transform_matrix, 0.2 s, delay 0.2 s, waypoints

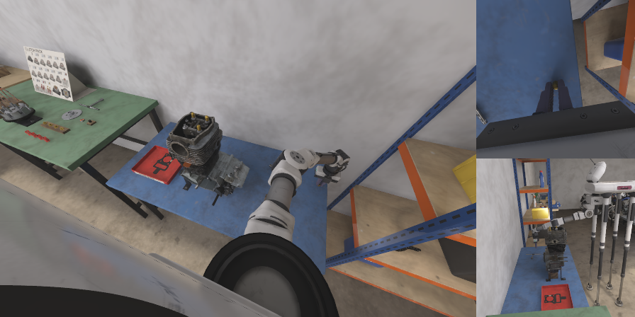R 841 -230 20, 1 0 -100, 1 -100 0, 11. Base. Head 21 50. Camera 242 28 793, 60 23 -77, 36 -93 0
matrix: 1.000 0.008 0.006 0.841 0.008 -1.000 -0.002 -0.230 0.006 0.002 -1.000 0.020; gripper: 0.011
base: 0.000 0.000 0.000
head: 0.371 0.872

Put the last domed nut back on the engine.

matrix: 1.000 0.006 0.010 0.841 0.006 -1.000 0.004 -0.230 0.010 -0.004 -1.000 0.035; gripper: 0.000
head: 0.373 0.871
